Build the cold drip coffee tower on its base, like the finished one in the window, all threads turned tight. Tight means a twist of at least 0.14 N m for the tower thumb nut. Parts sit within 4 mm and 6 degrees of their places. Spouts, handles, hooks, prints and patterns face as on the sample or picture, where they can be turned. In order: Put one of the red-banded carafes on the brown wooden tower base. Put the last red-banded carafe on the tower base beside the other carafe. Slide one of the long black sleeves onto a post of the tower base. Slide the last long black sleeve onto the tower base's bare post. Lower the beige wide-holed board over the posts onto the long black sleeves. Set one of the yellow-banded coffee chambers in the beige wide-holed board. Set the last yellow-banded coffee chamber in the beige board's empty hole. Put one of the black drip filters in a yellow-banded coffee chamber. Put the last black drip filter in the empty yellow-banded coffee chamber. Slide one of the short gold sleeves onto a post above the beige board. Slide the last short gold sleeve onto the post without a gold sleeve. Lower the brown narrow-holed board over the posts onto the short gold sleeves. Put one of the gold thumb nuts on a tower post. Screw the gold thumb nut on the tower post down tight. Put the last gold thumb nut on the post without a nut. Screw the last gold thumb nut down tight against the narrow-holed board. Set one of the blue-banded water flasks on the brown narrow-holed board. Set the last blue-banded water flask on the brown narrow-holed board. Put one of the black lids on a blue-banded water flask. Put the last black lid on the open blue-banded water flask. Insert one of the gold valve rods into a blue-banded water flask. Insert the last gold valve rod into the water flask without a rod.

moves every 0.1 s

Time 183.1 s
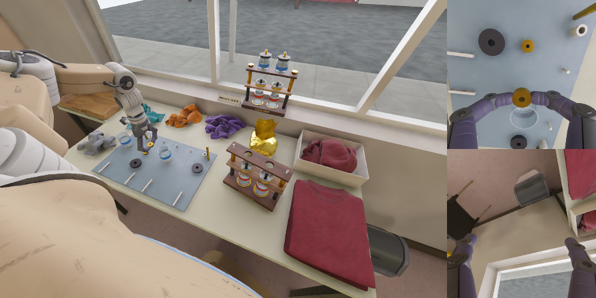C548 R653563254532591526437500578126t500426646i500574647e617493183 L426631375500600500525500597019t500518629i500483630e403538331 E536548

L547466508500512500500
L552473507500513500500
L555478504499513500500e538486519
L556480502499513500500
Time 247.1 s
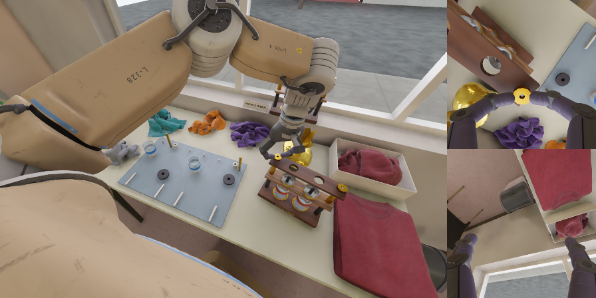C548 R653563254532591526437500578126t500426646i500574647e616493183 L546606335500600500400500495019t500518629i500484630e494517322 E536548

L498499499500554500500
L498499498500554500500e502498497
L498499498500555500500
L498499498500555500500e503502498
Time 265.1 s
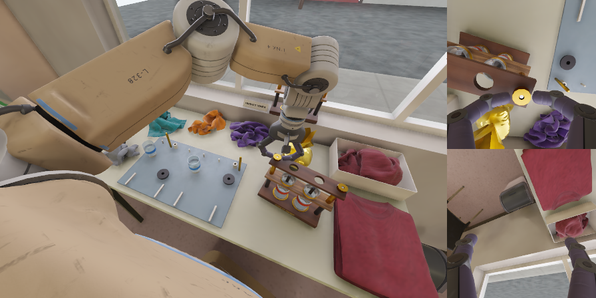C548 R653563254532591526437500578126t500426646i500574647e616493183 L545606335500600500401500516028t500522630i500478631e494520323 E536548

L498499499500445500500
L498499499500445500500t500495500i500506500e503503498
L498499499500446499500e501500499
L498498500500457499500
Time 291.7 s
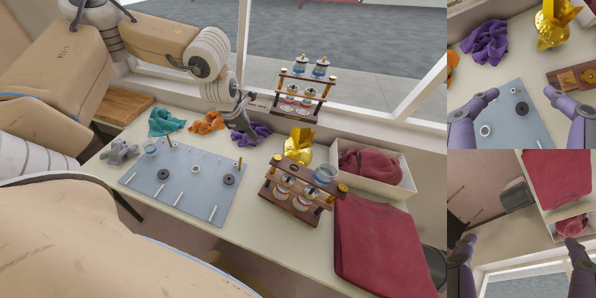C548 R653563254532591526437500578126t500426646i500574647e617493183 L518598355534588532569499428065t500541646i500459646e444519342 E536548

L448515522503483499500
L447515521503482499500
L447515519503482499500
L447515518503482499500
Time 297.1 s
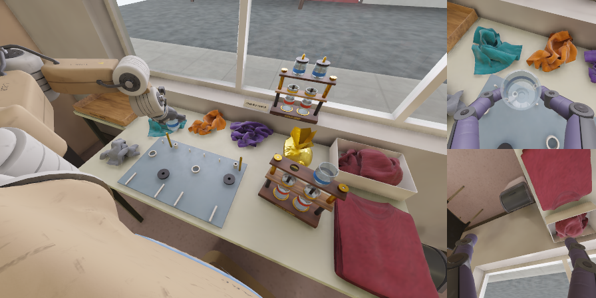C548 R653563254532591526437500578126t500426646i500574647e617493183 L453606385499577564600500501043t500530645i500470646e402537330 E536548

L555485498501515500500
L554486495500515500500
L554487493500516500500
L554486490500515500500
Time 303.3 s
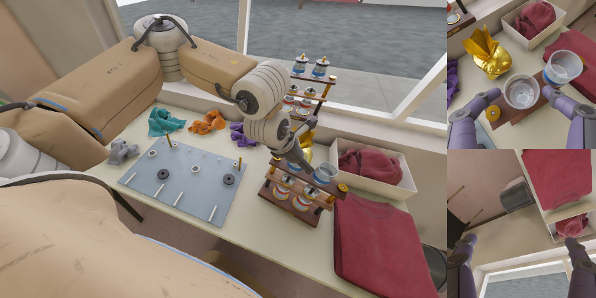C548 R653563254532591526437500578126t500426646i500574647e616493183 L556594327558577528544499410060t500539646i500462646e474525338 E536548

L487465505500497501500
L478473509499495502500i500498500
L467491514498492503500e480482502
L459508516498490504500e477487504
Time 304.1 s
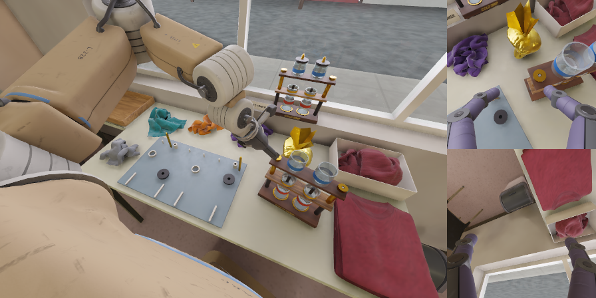C548 R653563254532591526437500578126t500426646i500574647e616493183 L531597337545582535562500422065t500541646i500460646e459520341 E536548

L469545508498493503500
L472549507498493503500
L474549506498493502500
L476549506499494501500
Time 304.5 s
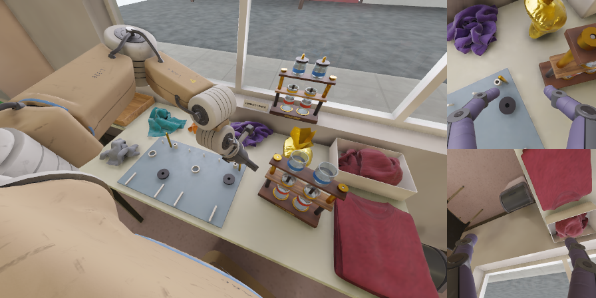C548 R653563254532591526437500578126t500426646i500574647e616493183 L519617340538585537570500428065t500541646i500460646e454534344 E536548

L477548505499495501500
L477545504499495501500
L481538503499496501500
L485530502499497501500
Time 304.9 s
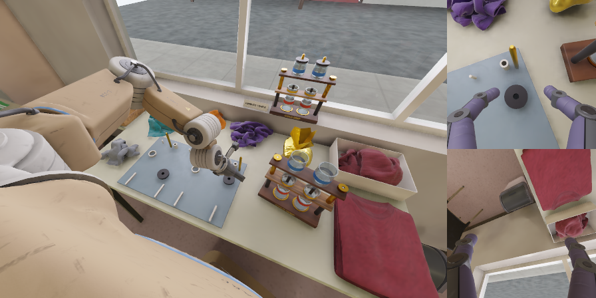C548 R653563254532591526437500578126t500426646i500574647e617493183 L510636342534586538575500434065t500541646i500460646e447548344 E536548

L489521501499498500500
L492514501500498500500
L496506500500499500500
hold
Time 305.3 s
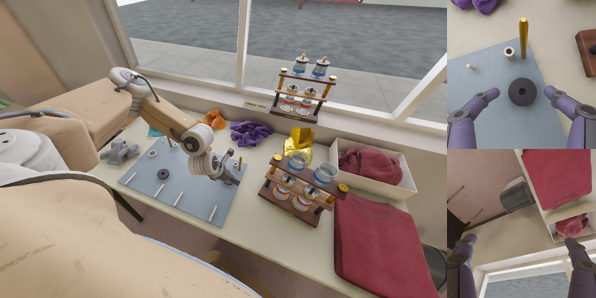C548 R653563254532591526437500578126t500426646i500574647e617493183 L507644343532587539577501436065t500541646i500460646e444552343 E536548

hold
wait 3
L501499499
hold
hold
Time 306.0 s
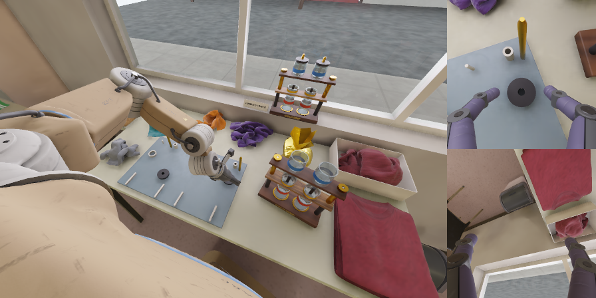C548 R653563254532591526437500578126t500426646i500574647e617493183 L507644343532587538577500436065t500541646i500460646e444553343 E536548

hold
L499502500
L499505500
L499509500
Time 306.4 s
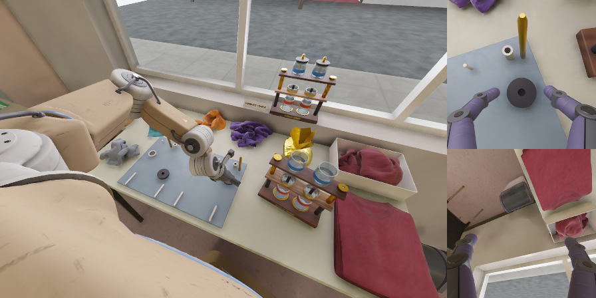C548 R653563254532591526437500578126t500426646i500574647e617493183 L507645343532587538577500436065t500541646i500460646e444553343 E536548

L499511499t500494500i500506500
L499510499t500488500i500512500
L499507499t500488500i500512500
Lt500499500i500502500
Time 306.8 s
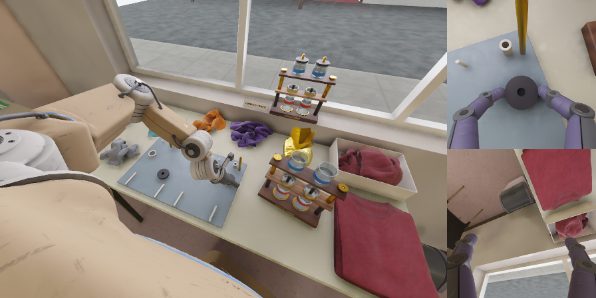C548 R653563254532591526437500578126t500426646i500574647e617493183 L507650343532587538577500436047t500532646i500468647e444556342 E536548

L499501499t500495499i500510498
Lt500488497i500520495
Lt500482495i500526492
L499499500i500523493
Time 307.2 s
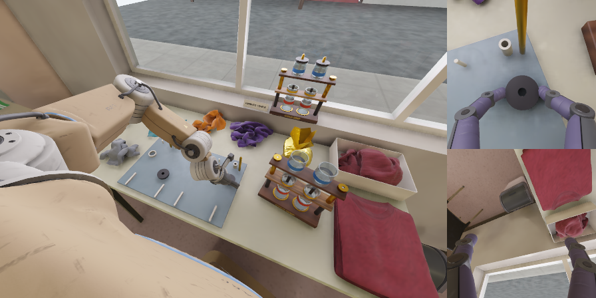C548 R653563254532591526437500578126t500426646i500574647e617493183 L507650343532587538577500436044t500531645i500471646e444556342 E536548

Lt500481495i500525492
L499498500
L500494500
L501488499
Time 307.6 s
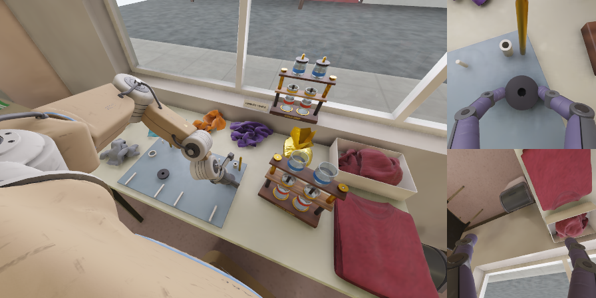C548 R653563254532591526437500578126t500426646i500574647e617493183 L508648343532587538577500436043t500531645i500471646e444556342 E536548

L502479499500501500500
L504471498
L509462498500503500500
L514456496500504500500
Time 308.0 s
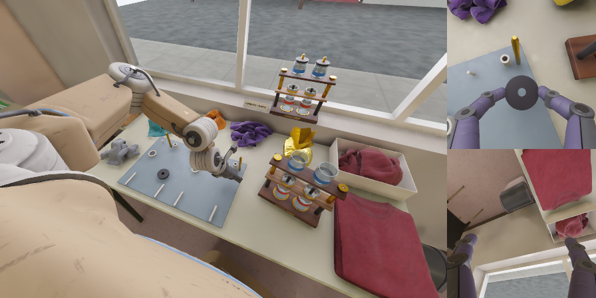C548 R653563254532591526437500578126t500426646i500574647e617493183 L510636342534587537574500433043t500531645i500471646e445550344 E536548

L520451495500505500500
L524449493500506500500e524463501
L525449493500507501500
L526448492500507501500
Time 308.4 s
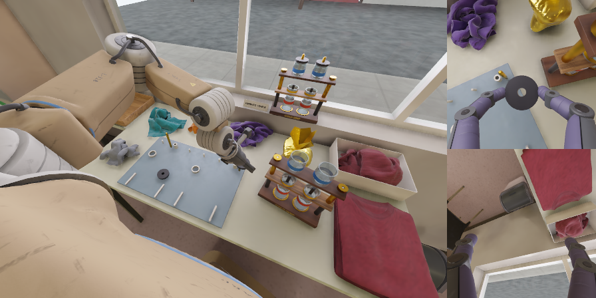C548 R653563254532591526437500578126t500426646i500574647e616493183 L520615340537587534568500427043t500531645i500471646e453535344 E536548

L526447491500507500500
L526449490500508500500e516459491
L528450490500508500500e516457488
L531454489500508500500e517465487
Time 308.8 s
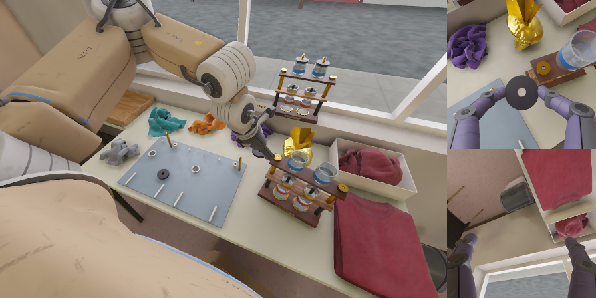C548 R653563254532591526437500578126t500426646i500574647e616493183 L532595336540587530560500420043t500530645i500471646e460519341 E536548

L537459486500510500500
L541467483500512500500
L545479480500513500500
L548489477500514499500
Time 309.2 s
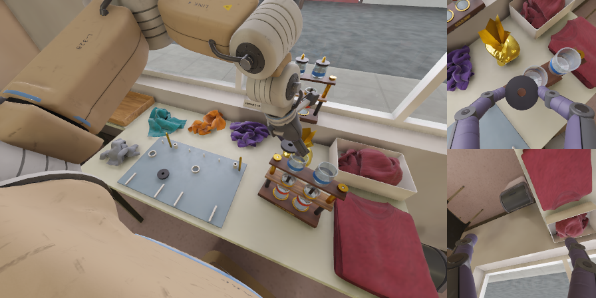C548 R653563254532591526437500578126t500426646i500574647e616493183 L550583328544587523545501411043t500530645i500471646e471511335 E536548

L546497476500514499500
L543501477500512499500
L536503480500510499500
L528503483500509499500
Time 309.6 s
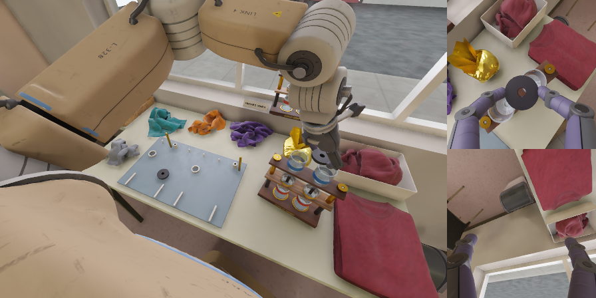C548 R653563254532591526437500578126t500426646i500574647e616493183 L568584319547587515529500404043t500531645i500471646e484512328 E536548

L519502487500507499500
L512501492500504499500
L505500496
hold
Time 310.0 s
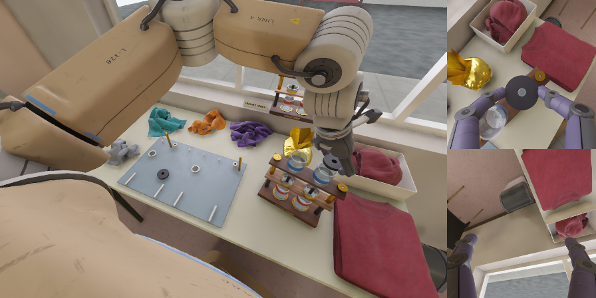C548 R653563254532591526437500578126t500426646i500574647e616493183 L573585316548587512524500403043t500530645i500471646e489514325 E536548

hold
L498498500
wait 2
L498499500
L497499500
hold
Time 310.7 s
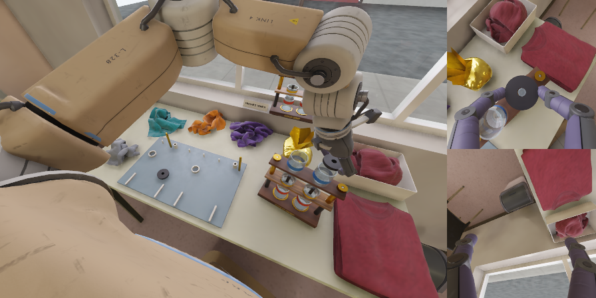C548 R653563254532591526437500578126t500426646i500574647e616493183 L572585316548587512524500403043t500530645i500471646e488514326 E536548

hold
hold
L499502500
L499505500
L499508500
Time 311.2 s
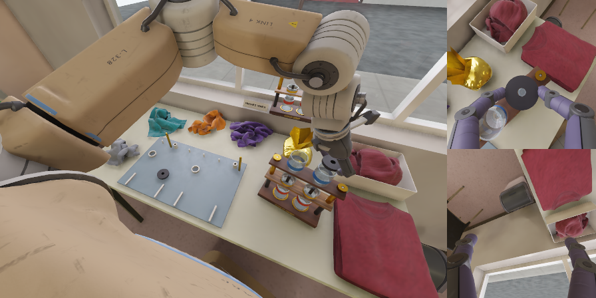C548 R653563254532591526437500578126t500426646i500574647e616493183 L572586316548587512524500403043t500530645i500471646e489515326 E536548

L499509500
L499509500
L498508500
L498506499
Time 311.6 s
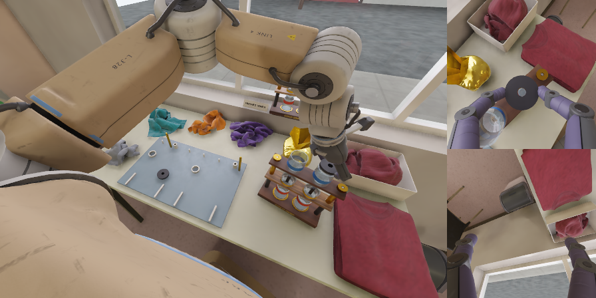C548 R653563254532591526437500578126t500426646i500574647e616493183 L572591316548587512524500403043t500530645i500471646e489517326 E536548

L498503500
hold
hold
hold
Lt500491498i500513497
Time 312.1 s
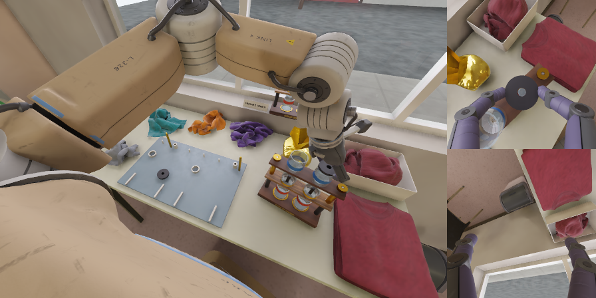C548 R653563254532591526437500578126t500426646i500574647e616493183 L572592316548587512524500403043t500531645i500471646e489518327 E536548

Lt500501500i500501500
Lt500502500i500498500
Lt500504500i500496500
Lt500506500i500492500
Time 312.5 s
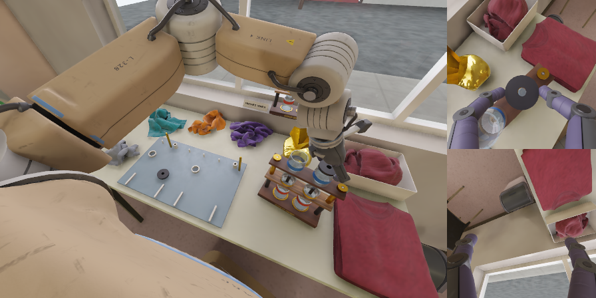C548 R653563254532591526437500578126t500426646i500574647e616493183 L572592316548587512524500403050t500534645i500468646e489518327 E536548

Lt500507500
Lt500504500
hold
L498495499
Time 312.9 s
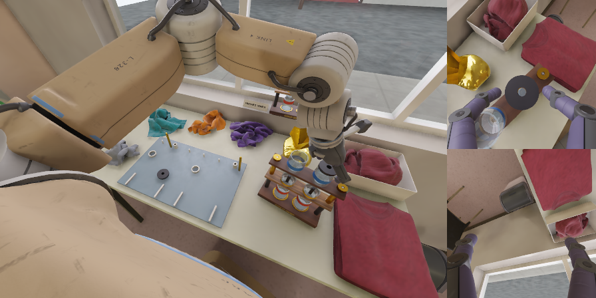C548 R653563254532591526437500578126t500426646i500574647e616493183 L572592316548587512524500403061t500539645i500462646e489518326 E536548

L497489500
L493481503500499500500t500502500i500497500
L486474508500497500500
L476476515500493501500
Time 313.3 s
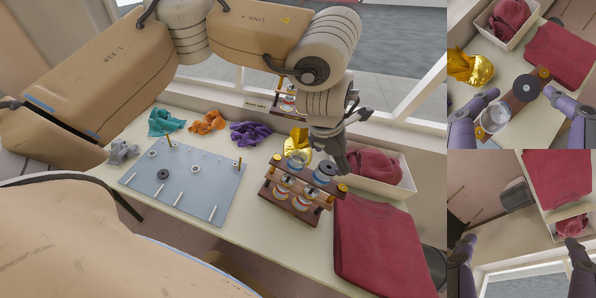C548 R653563254532591526437500578126t500426646i500574647e616493183 L569584319548587514527500404064t500541645i500460646e486514327 E536548

L463485523499489502500
L455496527499488502500
L450504528499487502500
L449510527499487502500
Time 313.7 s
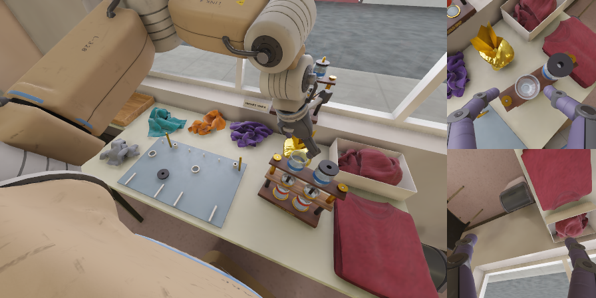C548 R653563254532591526437500578126t500426646i500574647e616493183 L550583330543588521544500410065t500541645i500459646e474511334 E536548

L449514524499487502500
L450518522499487502500
L450521520499487502500e468506510
L450524519499487502500e469504507
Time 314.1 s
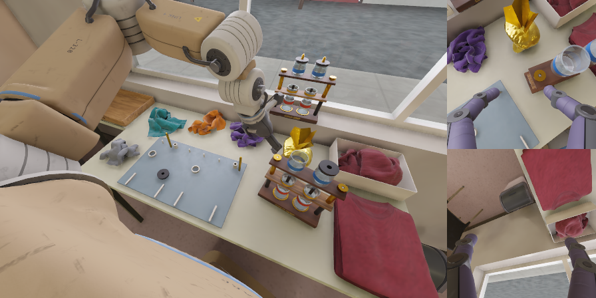C548 R653563254532591526437500578126t500426646i500574647e616493183 L530591339537589527560500420065t500541645i500459646e459515340 E536548

L450524517499487502500
L450525515499487502500
L449526514499487502500
L449526512499488502500
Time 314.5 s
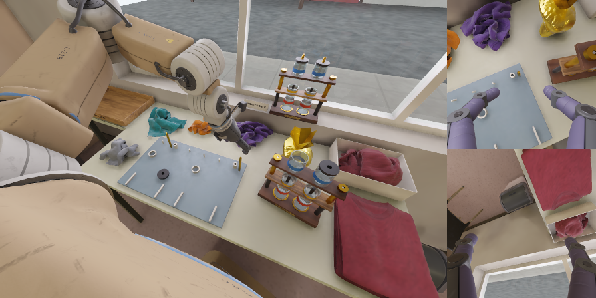C548 R653563254532591526437500578126t500426646i500574647e617493183 L509602346529590532573500432065t500541645i500459646e445519342 E536548

L449526510499488502500
L450525509499487501500
L450525508499487501500
L449526506498487501500
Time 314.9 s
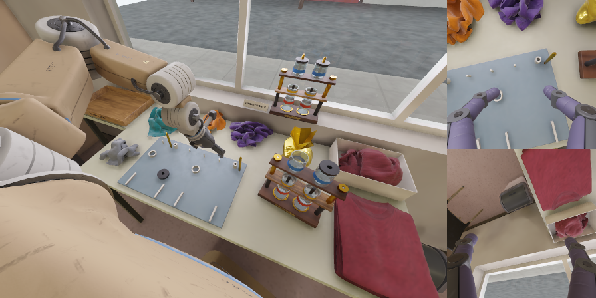C548 R653563254532591526437500578126t500426646i500574647e617493183 L489613350522591534584500447065t500541645i500459646e429528342 E536548

L449527504498487501500
L450527504499486501500
L449527503499486502500
L451526501498487501500
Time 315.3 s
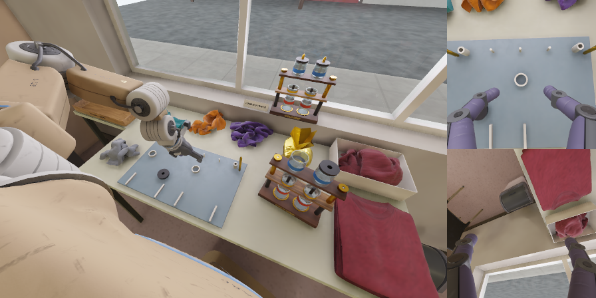C548 R653563254532591526437500578126t500426646i500574647e617493183 L468625352514592536593500464065t500541645i500459646e412536336 E536548

L451527499498487501500
L452527498499487501500
L454526497499487500500
L459523496499488500500
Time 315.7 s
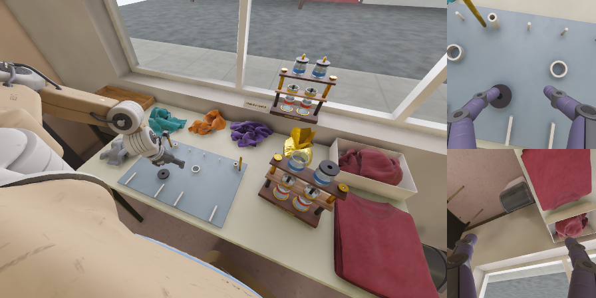C548 R653563254532591526437500578126t500426646i500574647e617493183 L448637351506593535598500482065t500541645i500459646e398541326 E536548

L466519496499490500500
L475514497499492500500
L483509497499495500500
L490505498500497500500
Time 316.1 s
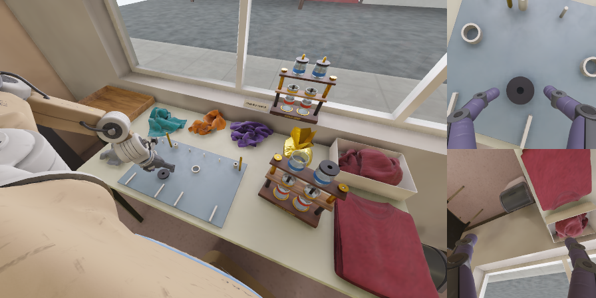C548 R653563254532591526437500578126t500426646i500574647e617493183 L438643350502594534600500492065t500541645i500459646e392542321 E536548

L496501498
L499499499
hold
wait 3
L502499499
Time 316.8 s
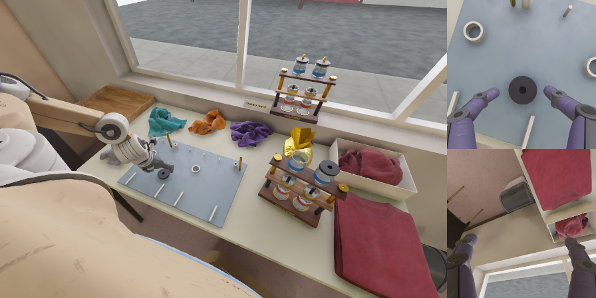C548 R653563254532591526437500578126t500426646i500574647e617493184 L438643350502594534600500493065t500541645i500459646e392542320 E536548

L502499498
hold
L500499499
hold
hold
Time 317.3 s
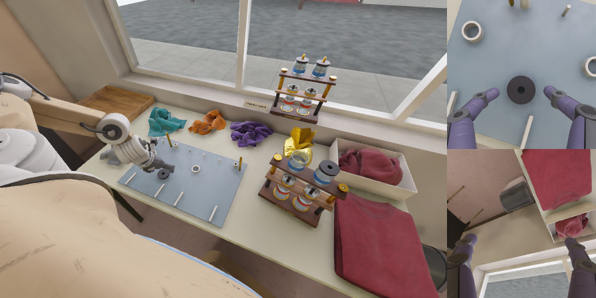C548 R653563254532591526437500578126t500426646i500574647e617493183 L438644350502594534600500493065t500541645i500459646e392542321 E536548

L500502499
L499505499
L499509500
L499511499t500495500i500505500
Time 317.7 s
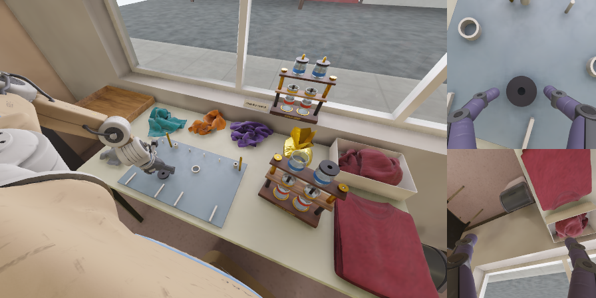C548 R653563254532591526437500578126t500426646i500574647e617493184 L438647350502594534600500493065t500541645i500459646e393543322 E536548

L500510499t500488500i500512500
L500507499i500512500
L500503499t500496500i500503500
Lt500496500i500507499
L499500499t500490498i500517496
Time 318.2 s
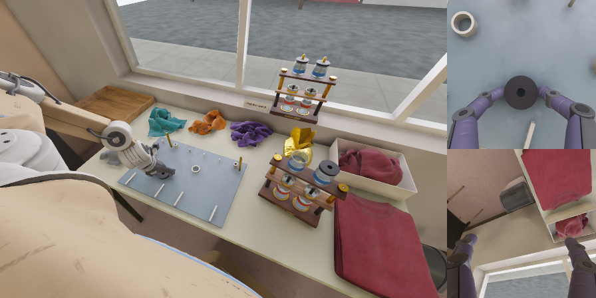C548 R653563254532591526437500578126t500426646i500574647e617493184 L438650350502594534600500493048t500532646i500467646e395544323 E536548

Lt500483495i500526492
hold
Lt500481495i500526493
L500499499t500482495
